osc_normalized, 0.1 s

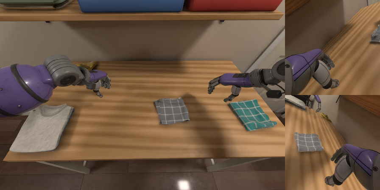R 486 -341 903, 1 1 -100, 70 71 2, 54, tips 15 12 124, 21 82 125, 4 82 125, -12 82 121. L 513 179 902, 0 0 -100, -94 34 0, 41, tips 15 -19 124, 21 -75 125, 4 -75 125, -12 -75 122. Base. Head 0 52. Camera 159 1 1316, 62 0 -78, 0 -100 0

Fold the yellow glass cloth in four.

[0.000, 0.000, 0.000, 0.000, 0.000, 0.000, -0.13, 0.000, 0.000, 0.000, 0.000, 0.000, 0.000, 0.000, 0.000, 0.000, 0.000, 0.000, 0.000, 0.000, 0.000, 0.000, 0.000, 0.000, 0.000, 0.14, 0.000, 0.000, 0.000, 0.000, 0.000, 0.000, 0.000, 0.000, 0.000, 0.000, 0.000, 0.000, 0.000, 0.100, -0.001, 0.000, 0.000]
